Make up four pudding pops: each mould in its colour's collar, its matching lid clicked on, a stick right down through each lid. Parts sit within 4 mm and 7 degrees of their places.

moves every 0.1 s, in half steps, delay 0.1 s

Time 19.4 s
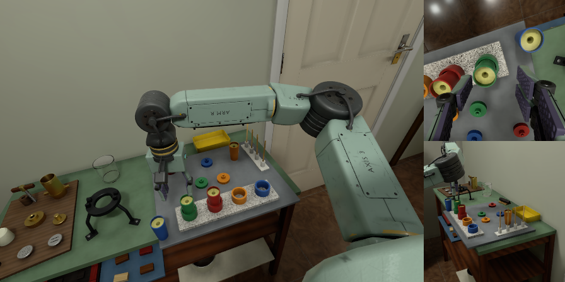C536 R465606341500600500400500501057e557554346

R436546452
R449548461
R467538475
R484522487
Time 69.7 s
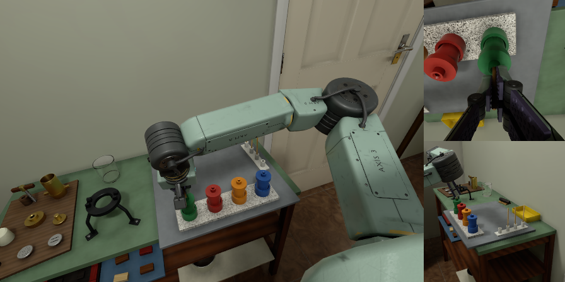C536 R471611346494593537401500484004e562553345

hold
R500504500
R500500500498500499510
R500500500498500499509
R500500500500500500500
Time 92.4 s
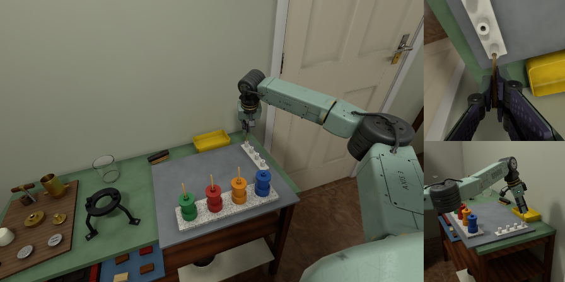C536 R527618430500594534400500501004e587573342

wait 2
R500480500
R500460500
R499440497
R500430494
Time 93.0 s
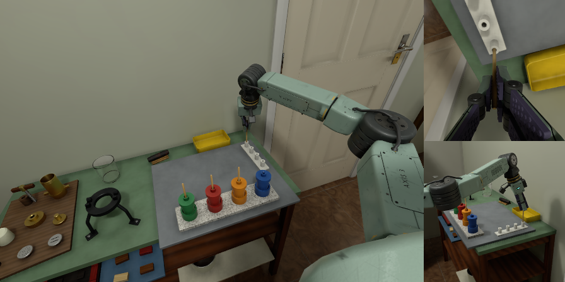C536 R527613429500594534400500501004e587571342

R502424475
R504426454
R505440431
R505456415
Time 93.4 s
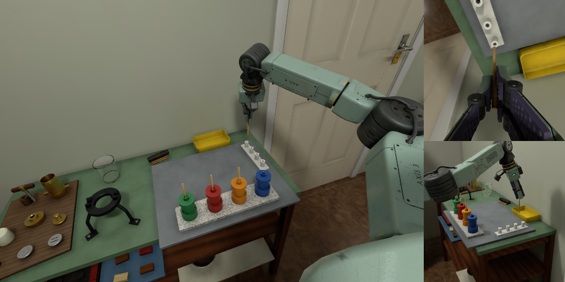C536 R528596422500594535400500501004e589562340

R506472407e547490470
R508482402
R508492404
R507496401
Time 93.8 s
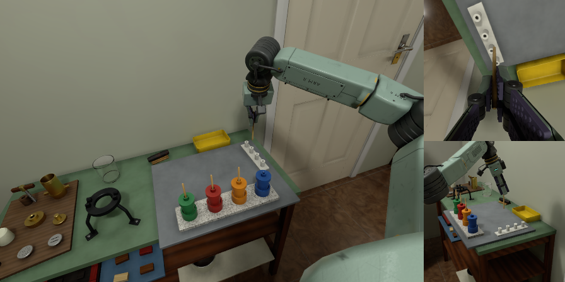C536 R529591401500594535400500501004e599559332

R507498401
R507500401
R506500403
R506502407
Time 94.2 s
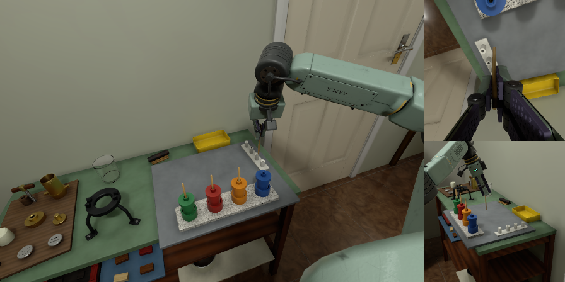C536 R530590380500593535400500501004e609557324

R505508424
R504510450
R502508475
hold
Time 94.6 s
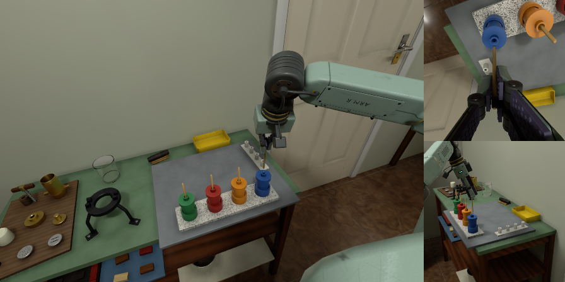C536 R531591365501594535400500501004e614557319

hold
hold
R500508500
R500518500
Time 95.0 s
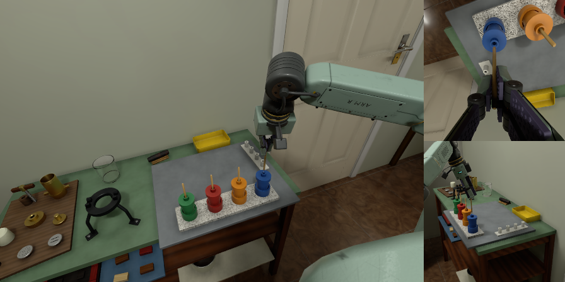C536 R531591365500594534400500501004e615557318

R500520500
R500520500
R500524500
R500532500
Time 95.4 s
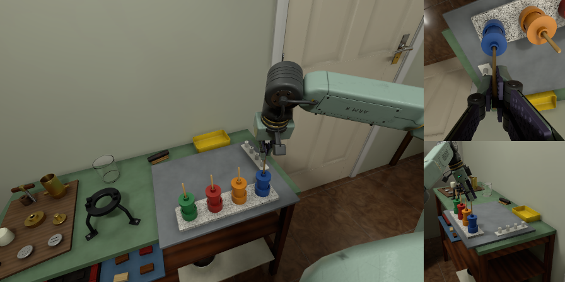C536 R531596365500594534400500501004e615559318

R500542500e505528504
R500550500
R500552500
R500550500
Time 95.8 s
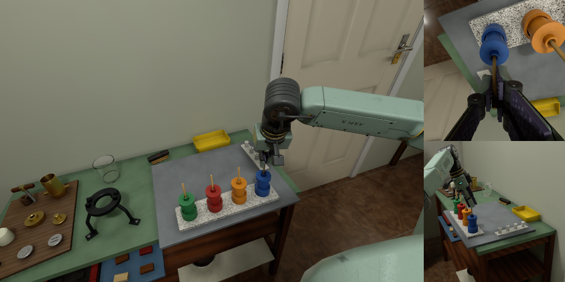C536 R531604365501594535400500501004e616563319

R500538500
R500528500
R500516500
hold
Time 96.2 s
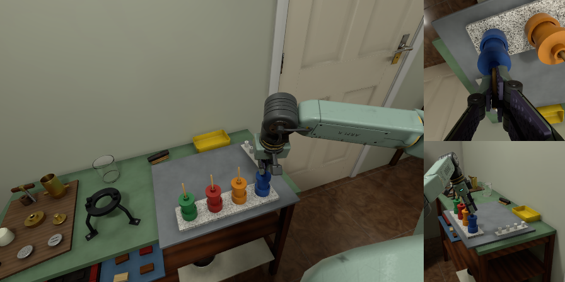C536 R531611365500594535400500501004e617567319

hold
R499504502
R499500502500500500510
R500500500500500500509
hold
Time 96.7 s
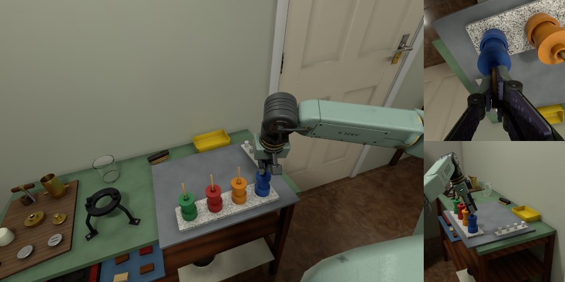C536 R531611365501594535400500501005e617567319

hold
R500496500500500500540
R500480500500500500540
R500460500500500500540
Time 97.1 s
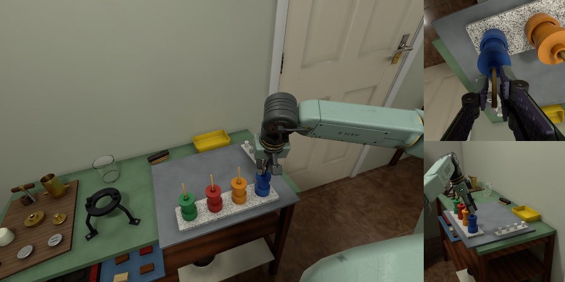C536 R531610365500594535400500501015e617567319

R499438497500500500540
R499420493
R500422474
R500432459
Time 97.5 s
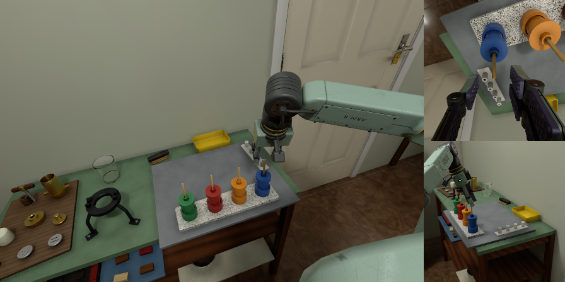C536 R531597364500594535400500501045e616560318

R500452459
R499472467
R499488482
R500496494
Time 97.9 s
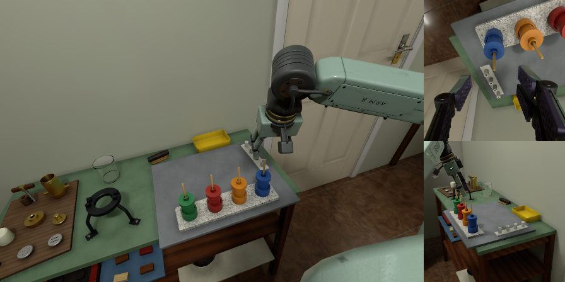C536 R531586356500594535400500501060e616554316

hold
hold
hold
hold
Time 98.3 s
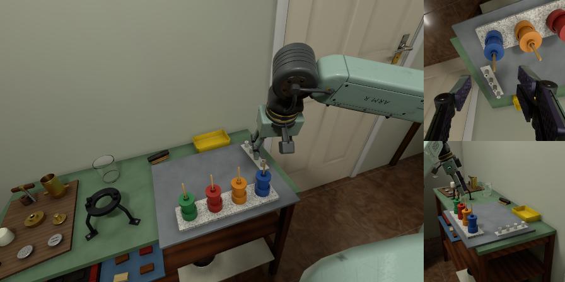C536 R531585355500594535400500501060e616554315

hold
hold
hold
hold
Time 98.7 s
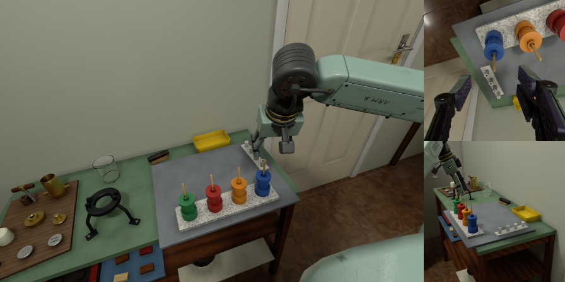C536 R531586355500594535400500501060e616554315

done
